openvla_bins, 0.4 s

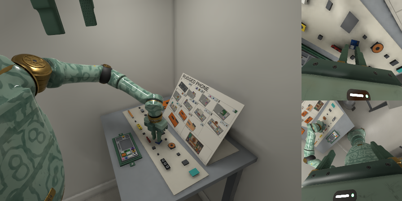R -119 -125 248, 8 86 50, -5 50 -86, 110. L 31 193 805, 7 87 50, 78 26 -57, 21. Base. Camera 603, -8 -86 -50

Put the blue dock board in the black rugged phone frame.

128 128 128 128 128 128 255 129 135 131 128 128 128 48 128 128 128
